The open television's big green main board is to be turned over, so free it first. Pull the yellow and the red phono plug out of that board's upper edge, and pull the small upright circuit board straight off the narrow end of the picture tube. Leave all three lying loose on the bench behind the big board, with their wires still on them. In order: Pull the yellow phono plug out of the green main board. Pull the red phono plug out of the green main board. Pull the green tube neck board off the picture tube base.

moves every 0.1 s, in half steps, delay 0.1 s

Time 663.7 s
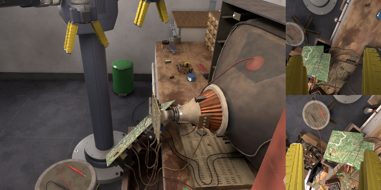C532 R445574455500600500588500548110e360524440 L507567513500600500588500548110e579523558

hold
Re499488502
Re496470505
Re496458507
Re495454509
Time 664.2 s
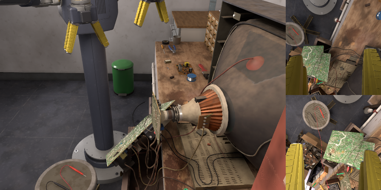C532 R445574455500600500588500548110e360522440 L507567513500600500588500548110e579523558

R500500500500500500460e497456510 L501500498500500500460
R504512508501494493460e490484505 L508506478499496504460
R509526518504488485460 L516514450498492509460
R513544524508484478460 L523524423495492512460
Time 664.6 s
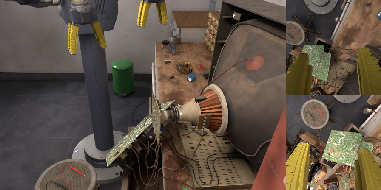C532 R445575456502600500587498549093e359514442 L507567512499600500587501549092e579524558

R518552531510484472460 L527530410491492513460
R520558535513486469464 L529532404490492512460
R520558535516488469500 L530534402487494510469
R520558532519494469500 L529536401485496508500
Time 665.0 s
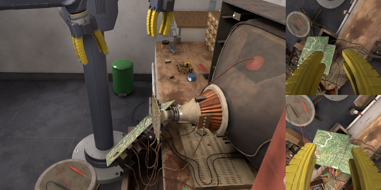C532 R449586463521597510578477558070e353527441 L513574492489599495583512554032e579530556

R520556532520498467500 L528538403484498507500
R519554530522500468500 L526540401482498506500e489546475
R519554530522504468500 L525542403480500504500e488548474
R521552528523508470500 L525544403480502504500e485546474
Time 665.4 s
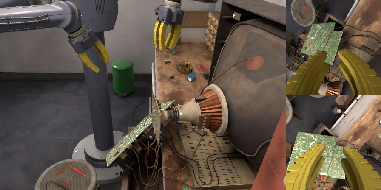C532 R453596468539590522571456556036e345546442 L518581474484598486582521554023e577538551

R521550525525510471500 L522546403480504502500e484544473
R519550521523510473500 L518550405479504500500
R519548521523512473500 L516552406477504499500
R520546520523516473500 L515556411477506496500
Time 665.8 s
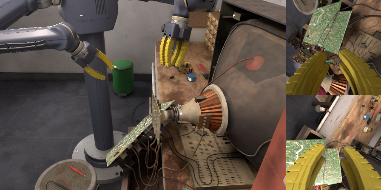C532 R457608474559574533562432541036e337563446 L523592452481594472583530548023e573547545

R520546520522518474500 L513558411475508495500
R519546518522518474500 L508564413477510493500
R520544517524518475500 L504568415475510492500
R520544514522520477500 L499574421477512491500
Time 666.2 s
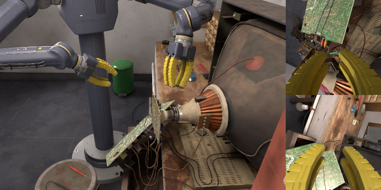C532 R462617479575556536552417521036e332579454 L526604433482590460586534537023e568557538

R520542514521522478500 L497576426475514489500e463566476
R518542516519524477500 L494566440478512489500
R519540511519524477500 L491552458484510491500
R519540511520524480500 L494528476490506494500
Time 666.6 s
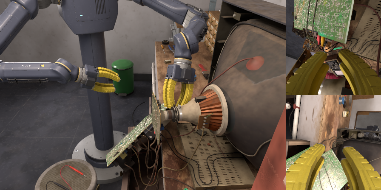C532 R466626481587538530540408501036e328594463 L525619419483584448591533524023e560568533

R519540508520526480500
R518540510518528479500 L498500499
R519538508517528480500
R519538506516528482500
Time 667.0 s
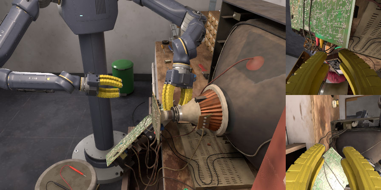C532 R470634483596521518525405482036e327608474 L524621418484583446592532522023e559571532

R520538504516528482500e508576580
R517538504516530482500e510578590
R517538504514532483500e516574592
R517536501511532483500e522568595
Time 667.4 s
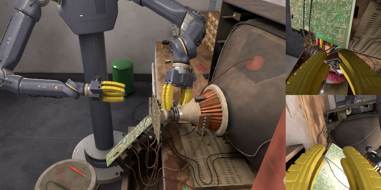C532 R473640484600510502510405470036e329622489 L524621418484583446592532522023e559571532

R518536500511532483500e528566597
R518536500512532486500e533560597
R518536500512534486500e538554595
R518536497509536487500e543550594
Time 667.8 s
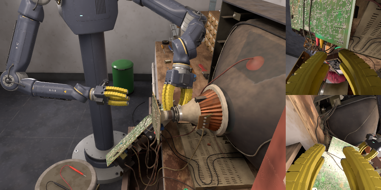C532 R478648484597498478490409461036e335635507 L524621418484583446592532522023e559571532

R518534497508536488500
R518534497506536490500
R518532497505536491500
R520532496504536493500
